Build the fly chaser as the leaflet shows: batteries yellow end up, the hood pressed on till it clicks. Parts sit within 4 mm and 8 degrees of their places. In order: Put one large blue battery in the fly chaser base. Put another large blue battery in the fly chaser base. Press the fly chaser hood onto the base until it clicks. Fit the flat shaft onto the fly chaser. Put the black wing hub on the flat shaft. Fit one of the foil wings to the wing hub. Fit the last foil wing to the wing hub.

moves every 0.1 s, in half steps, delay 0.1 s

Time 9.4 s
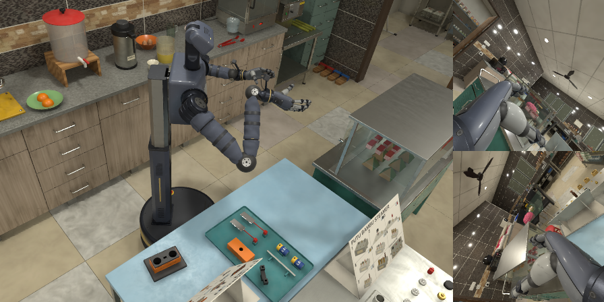C542 R609736617580499559558521422096t515488623i521606624m504606625r487607622l472604602e552793557 L583787732552491415421533448096t515512623i521394624m504394625r487393622l472396602e462799773

hold
hold
hold
hold
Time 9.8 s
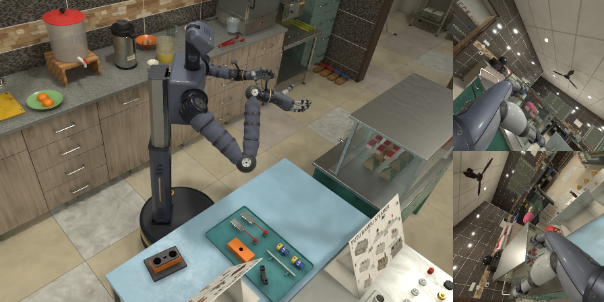C542 R609737616581499559558521421096t515488623i521606624m504606625r487607622l472604602e551793556 L583787732552492415421533448096t515512623i521394624m504394625r487393622l472396602e462799773

R500500500
hold
Ri499500500m500493500r500499500
Ri497500500m500467494r500480501l501492504
Ri495500500m501445473r501448487l503463506
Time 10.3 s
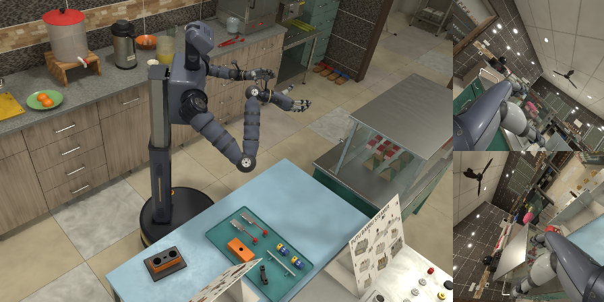C542 R609737616581499559558521421096t515488623i521606624m504605625r487606622l472604602e551793556 L583787732552492415421533448096t515512623i521394624m504394625r487393622l472396602e462799773

Ri495500500m502450457r502438457l507439486
Rm502474462r502460447l506448460
Rl504475456
Rm500498493r501499488l500497475
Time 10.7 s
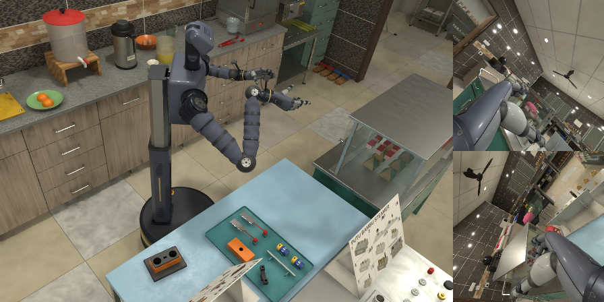C542 R609737616581499559558521421072t515488623i515605624m506545585r489540582l478542588e551793556 L583787732552492415421533448096t515512623i521394624m504394625r487393622l472396602e462799773

Rm500499494r500500498l500500492
Rr500500498l501500498
Rr500501497l501500498
Rt500501500i500498501l500501497
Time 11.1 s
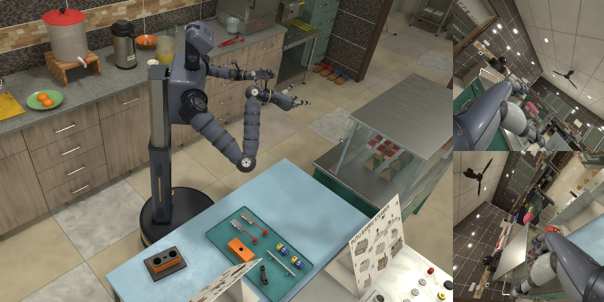C542 R609737616581499559558521421072t515488623i515605624m506543575r490540569l479538563e551793556 L583787732552492415421533448096t515512623i521394624m504394625r487393622l472396602e462799773

R502506492498502502500t500509502i500485502
R506518484498504504500t500512501i500483501r500500499
R512532472496508508500t500515501i500487500
R516544458494512512500t500511500i500490500
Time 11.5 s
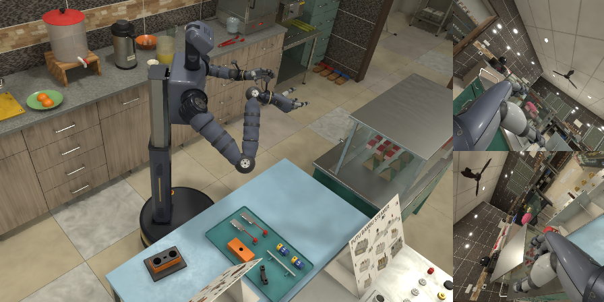C542 R610739614582501557556521420053t515498625i515589625m506543574r490541566l478539560e550794555 L583787732552492415421533448096t515512623i521394624m504394625r487393622l472396602e462799773

R516556448492516516500t500511500i500494500e470510468
R516566442490518518500t500505500i500495500e464510462
R515572436488520518500t500504500i500497500e460512462
R511578434490520520500t500503500e458512466
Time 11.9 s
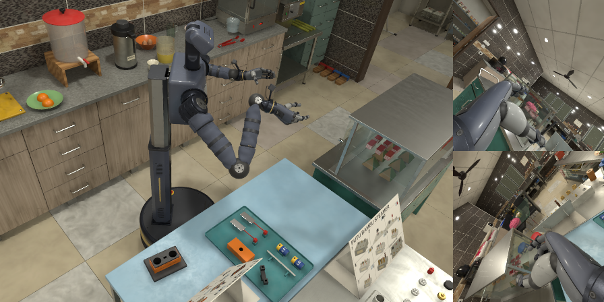C542 R614755600588517545541521411038t515509625i515581625m506543574r490540566l478539560e542797547 L583787732552492415421533448096t515512623i521394624m504394625r487393622l472396602e462799773

R507578434490520520500t500503500e460510468
R505578434490520520500t500503500i500499500e460506470
R503578434490522522500t500507499i500491499m500500499r500500499l500500499
R499578436490522520500t500502500i500499500m500501500r500499500
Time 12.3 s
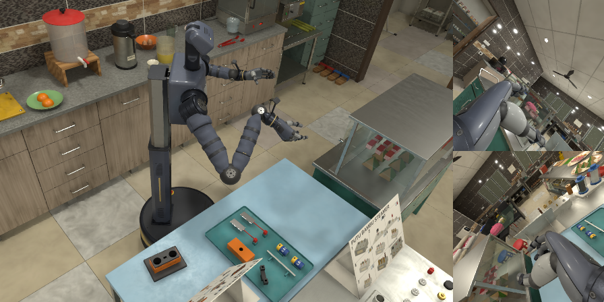C542 R615770587590531531526520406033t515513625i515580625m506543574r490540566l478539560e535798541 L583787732552492415421533448096t515512623i521394624m504394625r487393622l472396602e462799773

R497580436492522520500i500502500
R497578436492522520500m500500501r500500501e468504480
R495578434492522520500t500499500e470498480
R493580436494522522500e472502486
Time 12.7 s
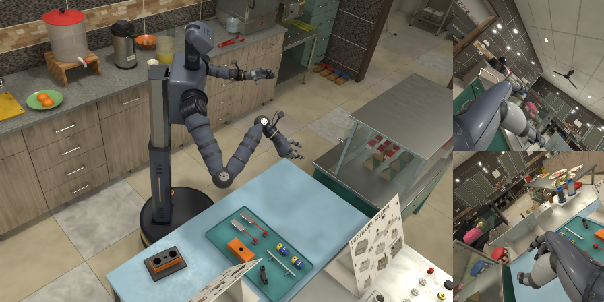C542 R614788572588546514508516402032t515514625i515579625m506544574r490540566l478539559e527800537 L583787732552492415421533448096t515512623i521394624m504394625r487393622l472396602e462799773

R491580436494524522500e476506492
R491580436494524520500e480508494
R491580436494524520500e482508496
R489580436496524520500e484508498
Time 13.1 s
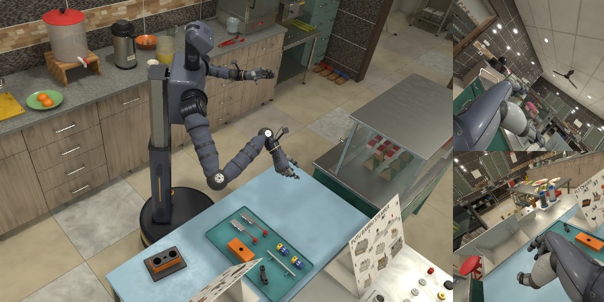C542 R612806557580559497489511401032t515514624i515580625m506543575r490540566l478539559e521801534 L583787732552492415421533448096t515512623i521394624m504394625r487393622l472396602e462799773

R489578436498524518500e486508500
R487580436498526518500e490510504
R487580438500526520500e494512506
R487580438502526518500e498514508
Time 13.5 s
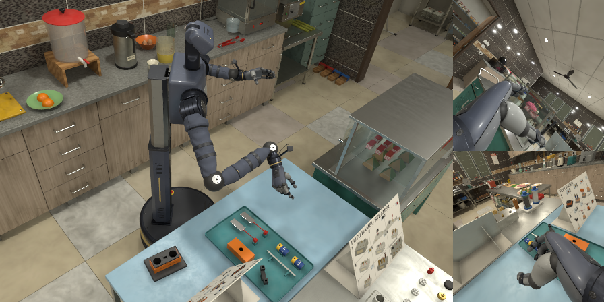C542 R609824543569570482469506405032t515514624i515580625m506543575r490540566l478539559e518803534 L583787732552492415421533448096t515512623i521394624m504394625r487393622l472396602e462799773

R485580436502526518500e498514510
R483578436502526518500e502514512
R483578438504526516500e506512514
R483578438506526516500
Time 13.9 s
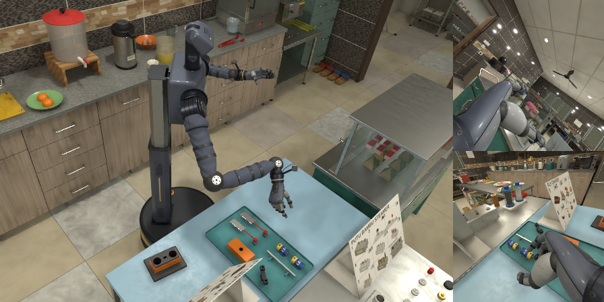C542 R605842528555579471451502413032t515514624i515580625m506543575r490540566l478539559e517806536 L583787732552492415421533448096t515512623i521394624m504394625r487393622l472396602e462799773

R483574438506526516500
R484572444508524514500
R486562450508522510500
R486552458506518508500
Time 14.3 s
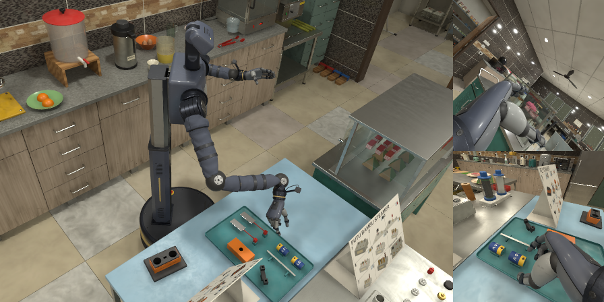C542 R601859515540585467435501424032t515514624i515580625m506543575r490540566l478539559e520809540 L583787732552492415421533448096t515512623i521394624m504394625r487393622l472396602e462799773

R488538468504514506500
R490526478504510506500
R494516488
hold
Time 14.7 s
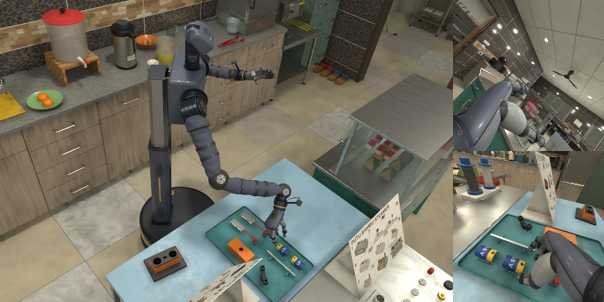C542 R599867509533588466428500430032t515514624i515580625m506543575r490540566l478539559e523810543 L583787732552492415421533448096t515512623i521394624m504394625r487393622l472396602e462799773

R500500500500502500500
hold
hold
R502506500
